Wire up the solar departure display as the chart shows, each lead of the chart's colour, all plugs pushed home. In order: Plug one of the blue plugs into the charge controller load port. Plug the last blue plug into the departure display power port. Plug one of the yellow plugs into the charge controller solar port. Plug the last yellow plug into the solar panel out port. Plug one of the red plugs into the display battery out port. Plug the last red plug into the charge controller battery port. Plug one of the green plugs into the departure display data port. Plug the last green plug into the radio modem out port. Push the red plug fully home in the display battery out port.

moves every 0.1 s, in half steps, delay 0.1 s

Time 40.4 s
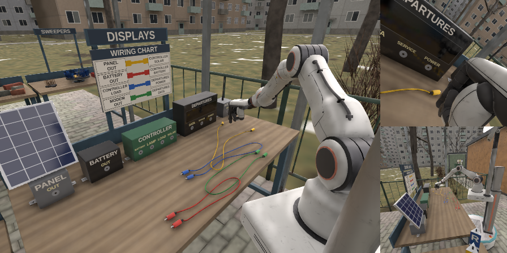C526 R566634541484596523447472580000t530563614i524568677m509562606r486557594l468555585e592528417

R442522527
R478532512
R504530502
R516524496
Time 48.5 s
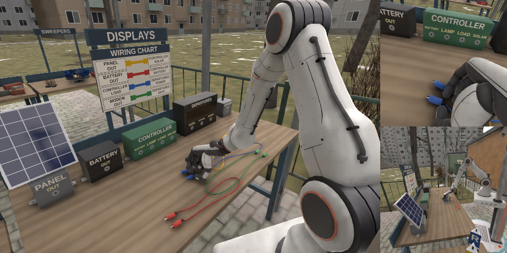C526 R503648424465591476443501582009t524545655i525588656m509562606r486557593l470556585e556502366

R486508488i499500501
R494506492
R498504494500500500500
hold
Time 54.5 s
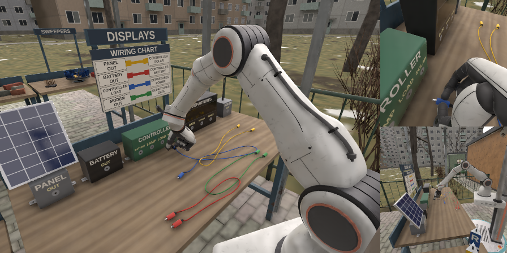C526 R478639470458589516569520569000t525551654i527580657m509564589r486561580l469559572e528512366

Rt501504499i500496498m500500499
hold
R492496506498502498500
R478494514496502496500m500500501
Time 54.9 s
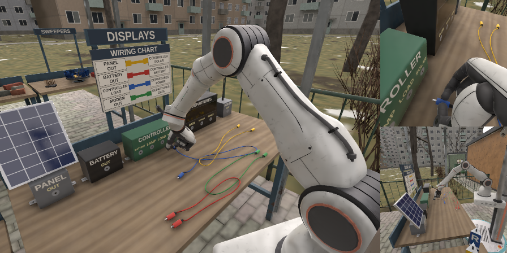C526 R478639470458589516570520569000t525551655i526580657m509564588r486561580l469559572e528513366

R464494523494502496500
R460494525492502494500t501505498
R466494523t501506497i501494497
R474494520498502498500t501507497
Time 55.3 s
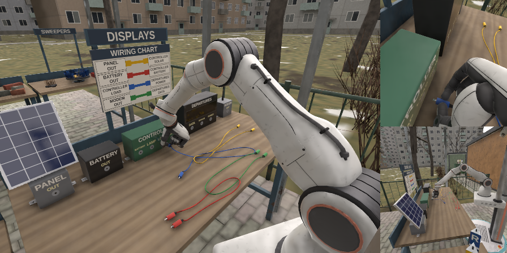C526 R471639474461591513571521567000t525551655i526580657m509564589r486561580l469559572e524519369

R484496514t501508497i501492496
R490498510t501507497i501493496
R496498504i501494497
R500498502t501504498i501496498m500500499
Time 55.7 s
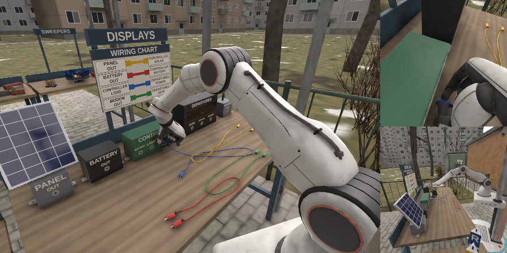C526 R467638478462592512572521566000t525551655i526580657m509564589r486561580l469559572e522524371

hold
hold
R500496500t501505498i501495497m500500501
R498496502t501509496i501491495m500499502r499499501l501499501
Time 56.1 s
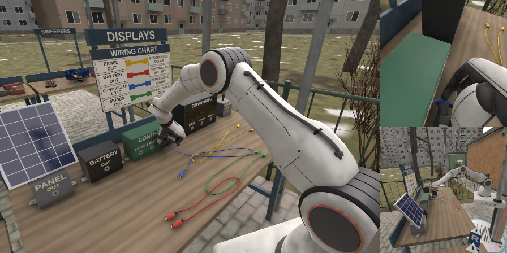C526 R467638478462592512572521566000t525551654i526580657m509564588r486561580l469559572e521524371

R496496504t503515493i503486492m500499503l501499502
R496496504t503521489i504480488m500500501l501500501
R494496504t504524487i504478486l500501500
R494496504t504524487i504476485m500500499r500501499l500501499
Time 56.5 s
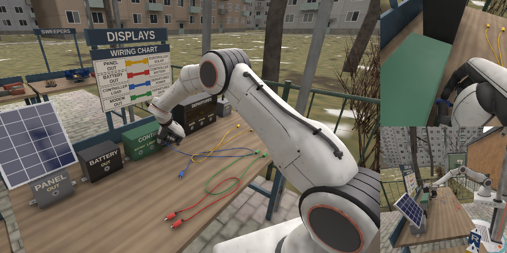C526 R466638479462592512572521566000t524552654i527580657m509564591r485560581l469558573e521525371

R492496504i504476484m500500499
R492496506m500500499r500501499
R492496506
R490496508
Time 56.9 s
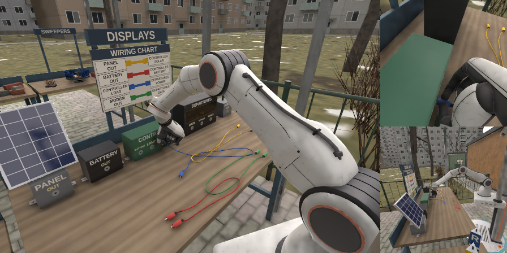C526 R465638479462592512572521566000t523552654i526580657m509564590r485561580l468559573e521525371

R490494508
R490494508
R490492508
R490492508
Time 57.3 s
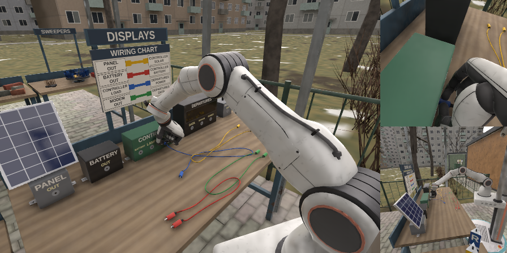C526 R465638480462592512572521566000t523552654i526580657m509564590r485561580l468559573e520527372

R490490508
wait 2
R496494504t503512494i503487493
R502496500500500500500t501500500i500499500
Rt500499500i500501500
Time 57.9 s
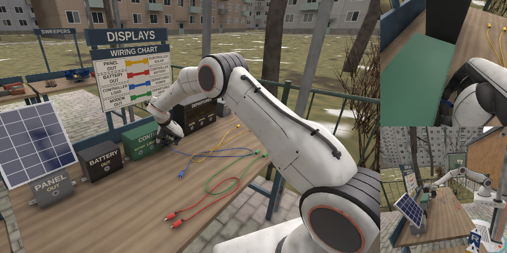C526 R464639480462592512572521566000t522552654i526580657m509564590r485561580l468559573e520527372

R502496498t500498500i499502500
R508484494t500498500i500503500
R518468490t500497500i500503500
R530448485498496502500t501494500i499507499m500499506r500497504l501498503
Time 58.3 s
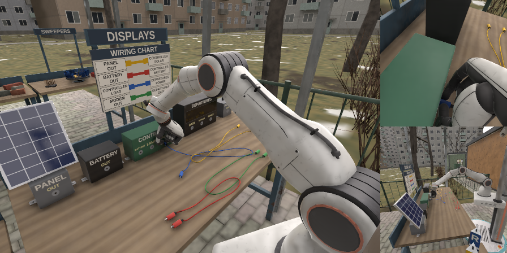C526 R465637480462592512573521566002t522550654i526583657m509564590r485561580l468559573e521526371

R536442479496490502500t502496500i499505499m500498510r500498504l500498504
R536448475494472504500m500498510r500497509l501497508
R529466471490456506500m500500508r500499506l501499505
R526478474490452508500m500499504r500500505
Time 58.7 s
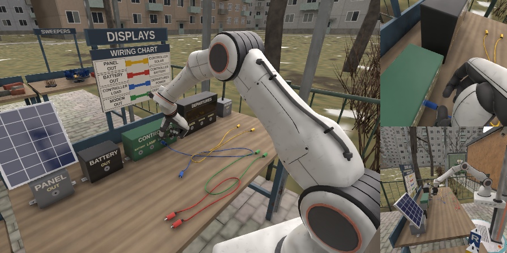C526 R471627475460591506565523572009t524545654i525589656m509561599r486559586l469557578e528514367

R522480476490452508500m499500503r500500503l501500502
R520482476492454508500m499501502r500499504l501500502
R518484478492456508500m500501502r500500503l500500502
R518486478492456508500r500499502l500500502
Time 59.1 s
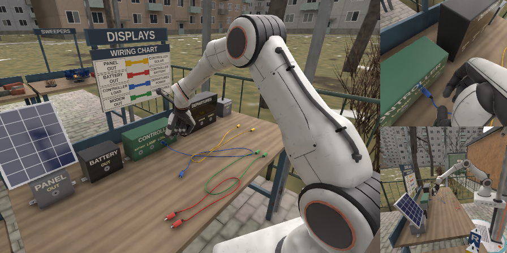C526 R475623469457589486535531588009t524545654i525589656m509561604r486558592l469556582e536507365

R518488476492454508500
R518492474494452508500l501499501
R517494472496450510500
R517498470498448512500l501500501
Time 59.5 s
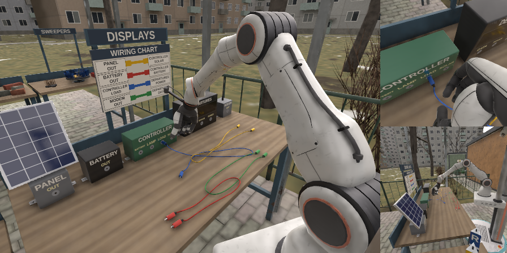C526 R478620463461587470507536593009t524545654i525589656m509562605r486557594l469556584e542507367

R517504468500446512500
R517510468502444514500
R517514466504444514500
R519518466508446516500
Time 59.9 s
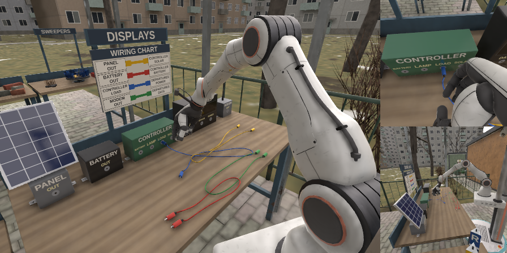C526 R482621456470585456468535588009t524545654i525589656m509562605r486557594l470556585e546509370

R517524462510446516500t501499500
R519528464512446518500
R517530464512448518500
R519532462512448518500
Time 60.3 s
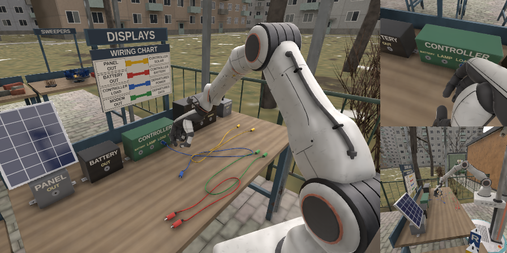C526 R487626448482586453428522566010t525545654i525589656m509562605r486557594l470556585e548512374

R517530464512450518500
R515528466512452518500
R515524470510458514500
R512518478506470510500
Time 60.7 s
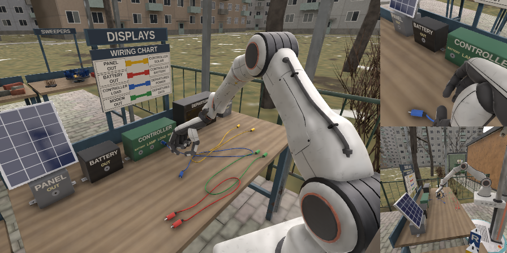C526 R491633441489590457407506536010t525544654i525589656m509562605r486557594l470556585e550517378

R508510486502482506500
hold
hold
hold
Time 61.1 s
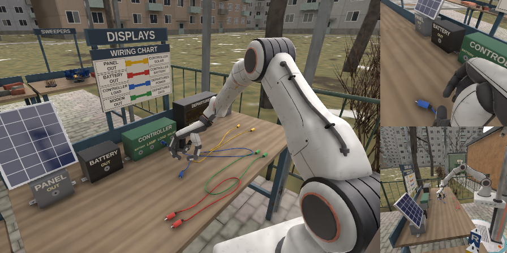C526 R493636438491591459402500521010t525544654i525589656m509562605r486557594l470556585e550520380

hold
R498506488
R494516474
R489526458
R489534448
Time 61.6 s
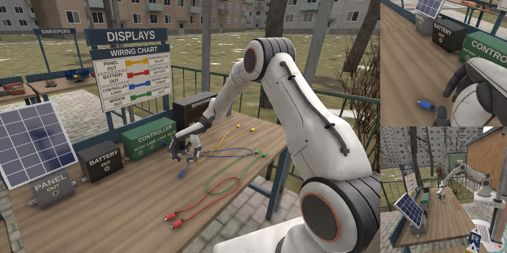C526 R492638435491590458402500521010t525544654i525589656m509562605r486557594l470556585e549519380

R491538452
R493536466
R496530482
R500522494
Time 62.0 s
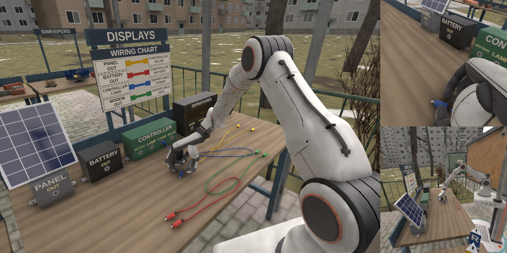C526 R490646426491591458402500521010t525544654i525589656m509562605r486557594l470556585e547518379

R502512500
hold
Rt499500501i500500501
hold
R504502498500498500500t499503499i500498499m500500499r500501498l500500498
Rt500507498i501494498m500499495r500500496l500500496
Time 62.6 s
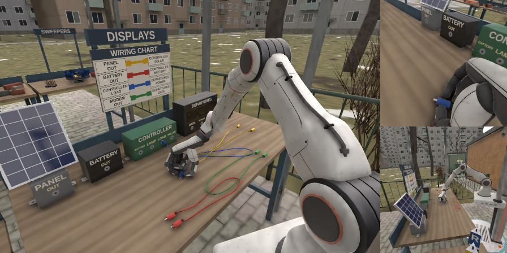C526 R489648426491590458402500521009t526544654i525588656m509562605r486557594l470556585e547520380

R502500498t500509497i501492497r500500496l501501496
R500488498t500508498i501493498m500500495r500500496l501501496
R500474498m500500495r500500496l501501497
R502460500t500501500i500499500m500500496r500501496l501501497
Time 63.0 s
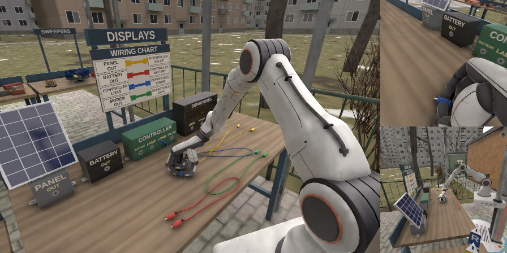C526 R489648425491590458402500521000t525551652i526583654m509561599r486557589l470557580e547520380

R502454500i500499501m500500496r500501496l500501497
R502452500i500498500m500500496r500501496l500501497
R502456500t499502500m500500496r500501496l500501497
R500470498t500503500i501497499m500501497l500501497
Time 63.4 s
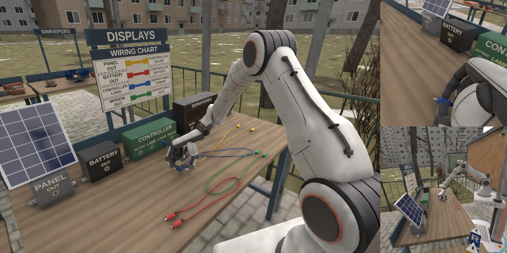C526 R489639426491591458402500521000t525551653i526583655m509561594r486558584l470558576e548515376

Rm500502498r499502498
Rm500502498r499502498
Rt500503499i500497499
Rm500501499r500502499
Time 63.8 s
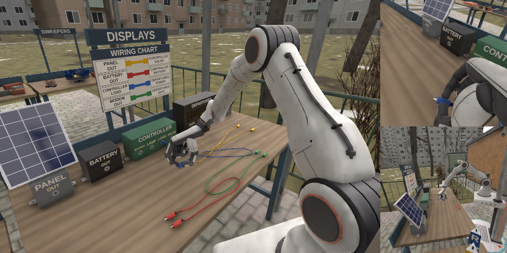C526 R489636425491590458402500521000t525551654i526582655m509563590r486560581l469559573e548513375

Rt501504499 B502496500
B506489500
B510481500
B514474500
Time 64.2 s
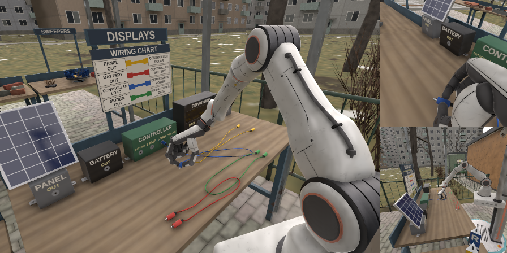C526 R490636427492590458402500521000t525552654i526582656m509564589r486561580l469559573e550513376

R504498500 B518467500
B521461500
B524456500
B526451500
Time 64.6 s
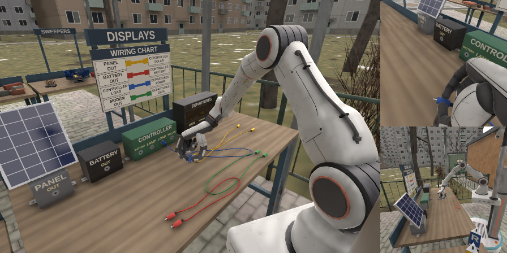C526 R502636438492590458402500521000t525552654i526582656m509564589r486561580l469559573e561513388

B528446500
B530443500
B532441500
B533439500
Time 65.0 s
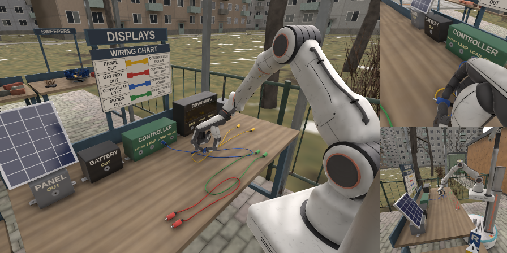C526 R520636457491590458402500521000t525552654i526582656m509564589r486561580l469559573e579513406

B534438500
B533438500
B533439500
B531442500
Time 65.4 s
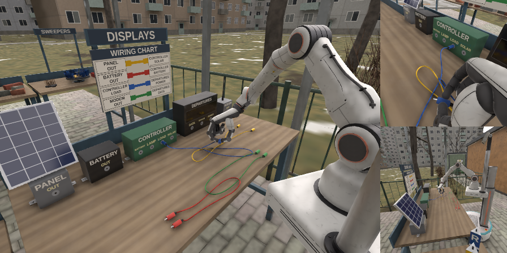C526 R541636479491590458402500521000t525552654i526582656m509564589r486561580l469559573e600513428

B529446500
B528448500
B525453500
B522459500
